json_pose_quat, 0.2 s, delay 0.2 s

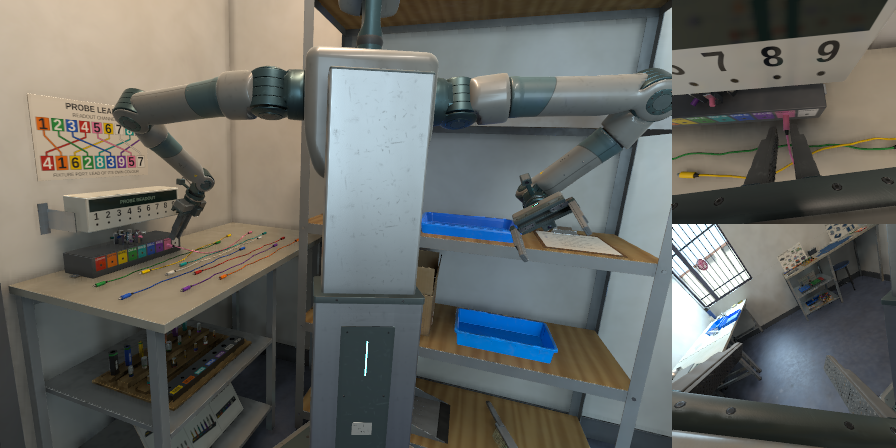R -118 -427 1048, -89 31 -33, 45 66 -60, 128. L 507 654 883, 16 47 -87, 95 -32 0, 19. Base. Camera -889 128 1235, 98 -7 -20, -6 -100 4
{"right": {"position": [-0.118, -0.427, 1.048], "rotation": [0.569, -0.397, -0.713, 0.101], "gripper": 0.128}, "left": {"position": [0.507, 0.654, 0.883], "rotation": [0.151, -0.785, -0.562, -0.211], "gripper": 0.019}, "base": [0.000, 0.000, 0.000]}

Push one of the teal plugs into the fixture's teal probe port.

{"right": {"position": [-0.118, -0.428, 1.048]}, "left": {"position": [0.483, 0.636, 0.895], "rotation": [0.182, -0.687, -0.678, -0.184]}}
